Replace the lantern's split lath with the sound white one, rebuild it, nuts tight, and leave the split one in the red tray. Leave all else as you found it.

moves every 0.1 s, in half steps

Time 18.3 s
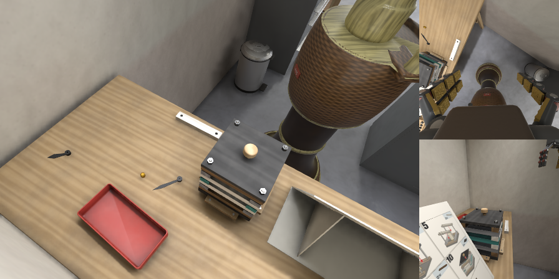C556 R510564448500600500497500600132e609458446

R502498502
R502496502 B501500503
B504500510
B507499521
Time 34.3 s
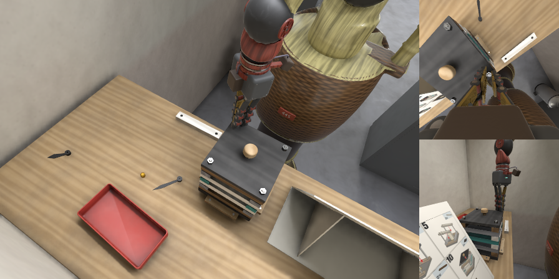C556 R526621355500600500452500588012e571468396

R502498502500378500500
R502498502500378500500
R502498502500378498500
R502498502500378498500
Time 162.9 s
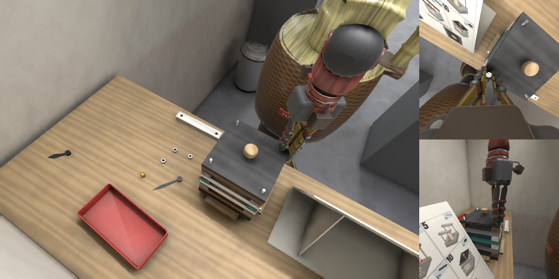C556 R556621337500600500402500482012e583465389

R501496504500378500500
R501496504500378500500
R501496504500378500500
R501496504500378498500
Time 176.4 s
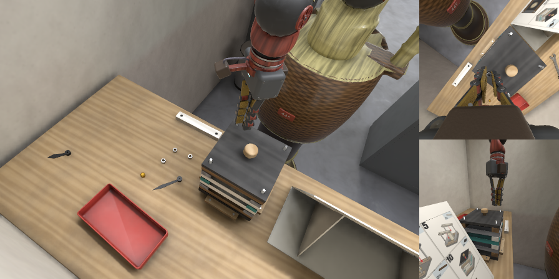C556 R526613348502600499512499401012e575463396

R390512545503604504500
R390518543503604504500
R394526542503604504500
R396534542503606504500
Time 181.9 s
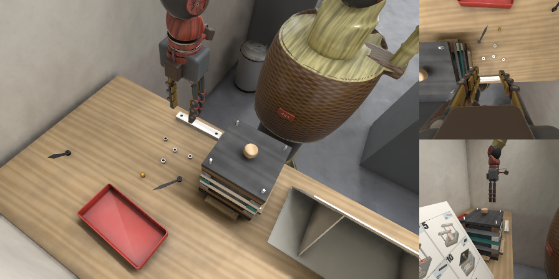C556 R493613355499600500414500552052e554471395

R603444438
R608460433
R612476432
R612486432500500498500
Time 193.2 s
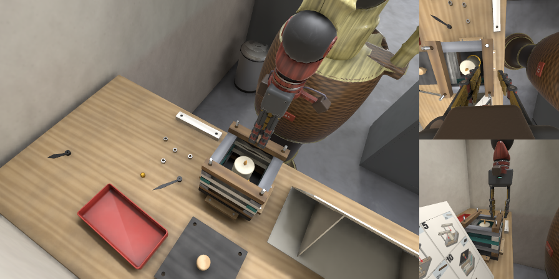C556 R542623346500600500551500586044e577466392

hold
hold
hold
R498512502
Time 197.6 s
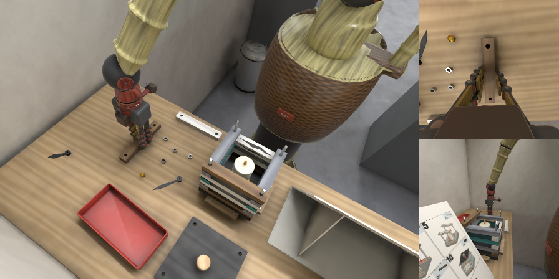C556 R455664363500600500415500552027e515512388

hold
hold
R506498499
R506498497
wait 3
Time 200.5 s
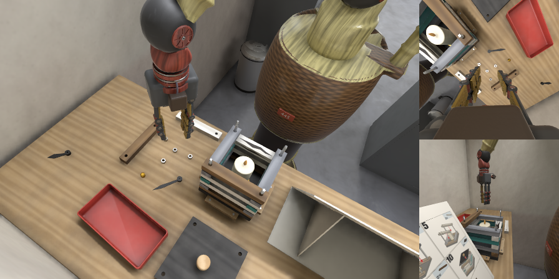C556 R488618340499600500409499459044e548477386

R606482429500438498500
R605488427500438498500
R605494427500438498500
R600498430500444498500
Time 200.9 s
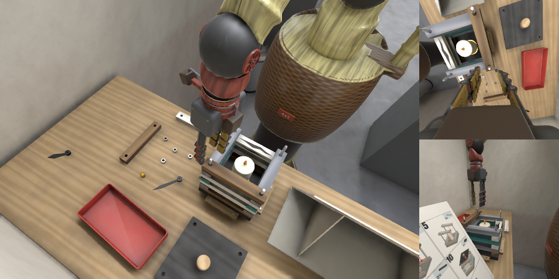C556 R509616325499600501435500424044e560474381

R589504440499458496500
R573508451499474496500
R548514470498488498500
R526520485498496498500
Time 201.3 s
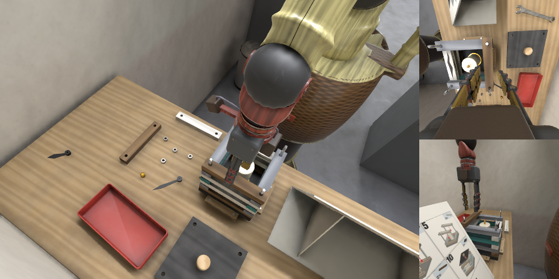C556 R523619316499600500448500415044e566474375

R510524496
R502522502
R500512502
hold
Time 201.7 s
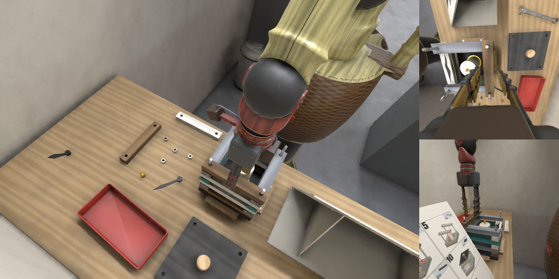C556 R523623315500600500448500415044e565476373

hold
R501496504
hold
hold
R497498505
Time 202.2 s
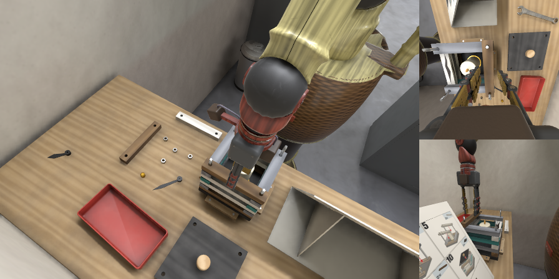C556 R524623315500600500448500415044e565476373

R495498505
hold
R499496504
hold
hold
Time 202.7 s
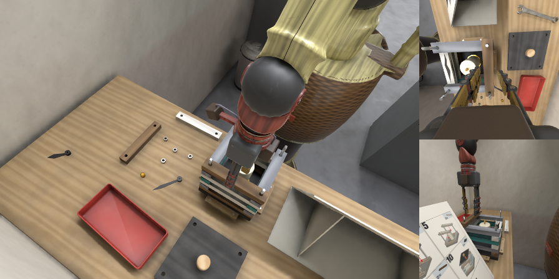C556 R523623316500600500448500415044e565476373

hold
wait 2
R503512504
R505526503500498500460
R505532503500498500460
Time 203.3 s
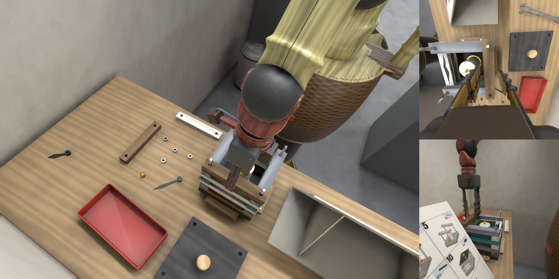C556 R523627316500600500449500414044e564478372

R500524502500500500460
R498512502
R499502504
R501496504498500500460
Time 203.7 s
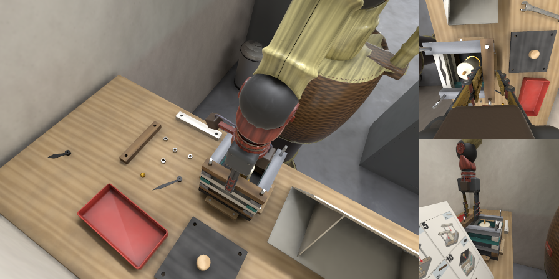C556 R523629316500600500448500414033e563480370

R501496504498500500463
R501496504500500500500
hold
hold
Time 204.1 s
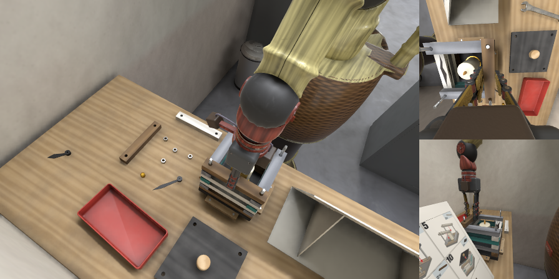C556 R524629316500600500448500414027e563479370

hold
hold
R498480502
R498460502
R500444502
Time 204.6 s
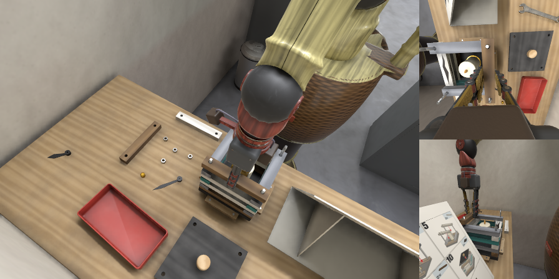C556 R523625316500600500448500414027e564478372

R501442504
R501440504
R496444503
R488456510
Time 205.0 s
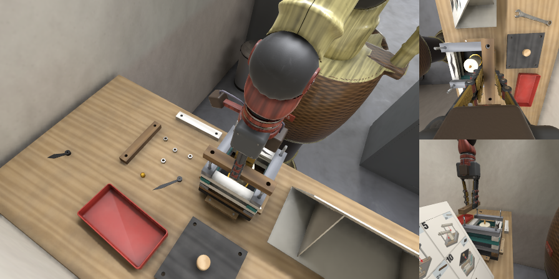C556 R523613316500600500448500414027e568472377

R475468518500504500500
R451480537500514500500
R431488550500524500500
R413494563500540500500
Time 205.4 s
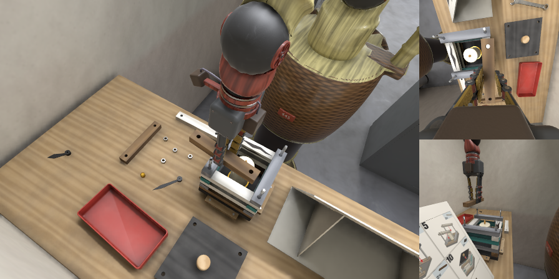C556 R512610323501600500438500421027e565471381

R405498571500552502500
R397502576500560502500
R395506577502564502500
R395514577502566502500
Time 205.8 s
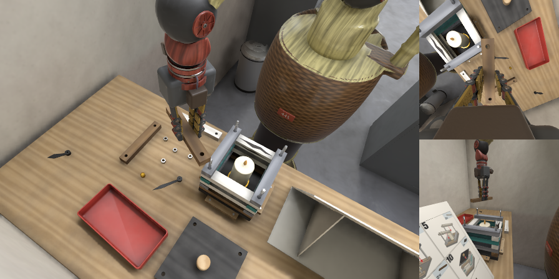C556 R491611338501600500411501455027e555473386

R397524574502564502500
R399536572500564502500
R405548571501564504500
R412564566501564504500
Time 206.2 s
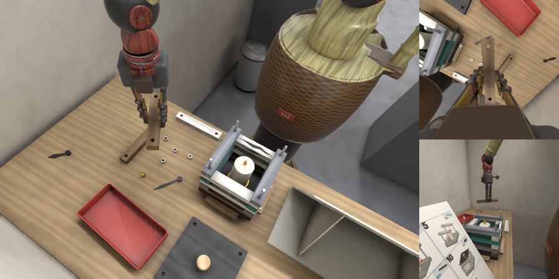C556 R469620352501600499400501499027e541480390

R423578558503564504500
R437594547502564502500
R453606534500560502500
R471608523501548504500
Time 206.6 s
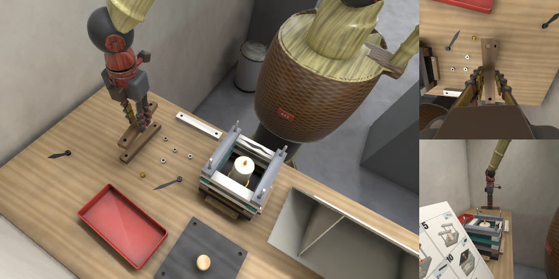C556 R456641361502600500409502541027e525494390

R484600513501534504500
R497580505501518504500
R502560502
R504540499
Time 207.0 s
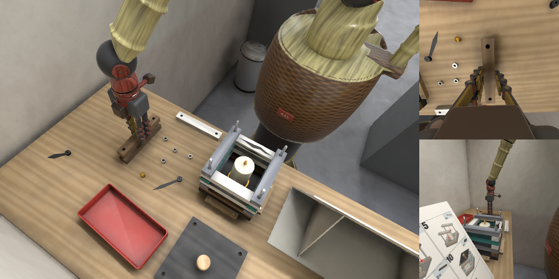C556 R455657363500600500414500551027e518506389

R502526500
R504512499
hold
hold
R504500499500500500517
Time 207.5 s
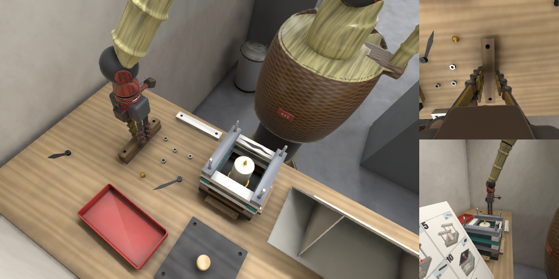C556 R455659363500600500414500551027e517509388

hold
hold
hold
hold
hold
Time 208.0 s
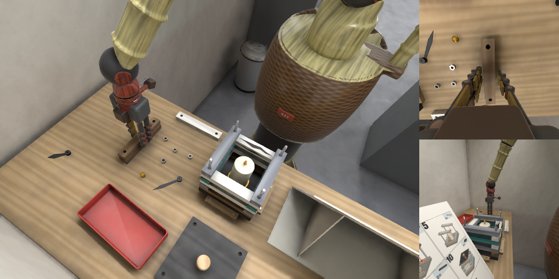C556 R455660362500600500414500551041e516509388

hold
hold
hold
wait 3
R506494499
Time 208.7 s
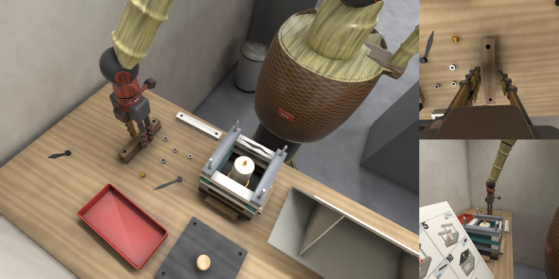C556 R455660363500600500414500551044e517509388

hold
hold
R502496500
hold
hold
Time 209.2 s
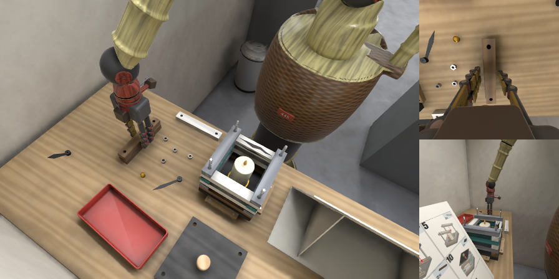C556 R455659362500600500414500551044e517509388

R504484499
R504466499
R504446499
R508434499
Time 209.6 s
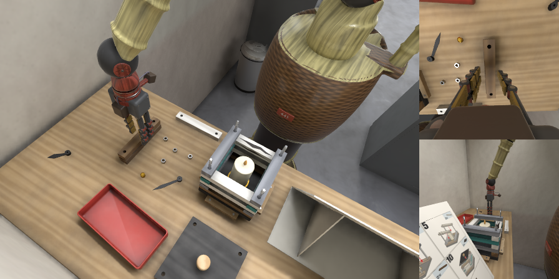C556 R455652362500600500414500551044e519505389

R519414495
R534398488
R559394480
R582406470
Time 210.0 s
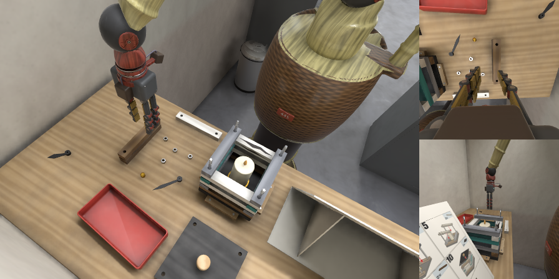C556 R464633359499600500414499551044e529491390

R601426463
R611444459
R619462458
R622474457
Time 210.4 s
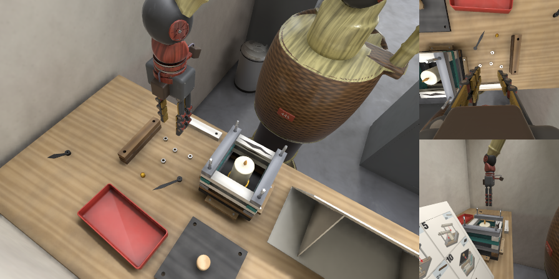C556 R487622351499600500414499551044e546478390

R624486457
R622492455
R613500460
R598504465
